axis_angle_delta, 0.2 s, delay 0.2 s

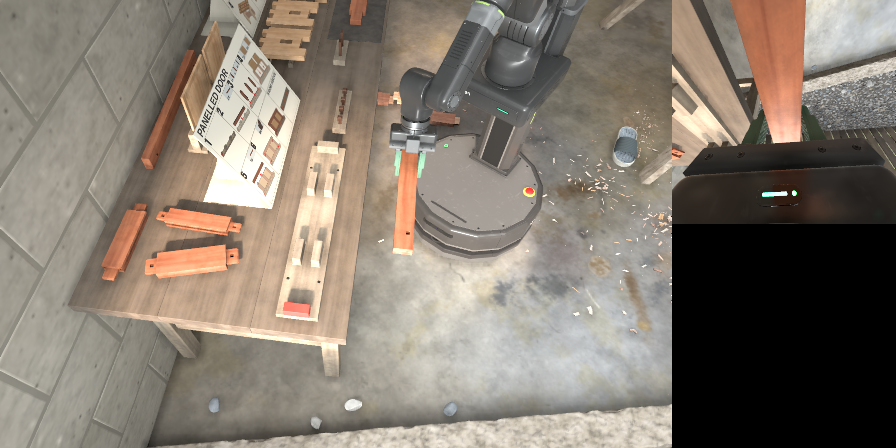R 608 7 883, 27 17 -95, -54 84 0, 45. Base. Camera 1325 394 1849, -41 -37 -83, -65 76 -2

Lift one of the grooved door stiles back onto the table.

position: 3.1 -7.4 -2.9; rotation: -0.87 0.45 -0.19 0.5; gripper: 3.5
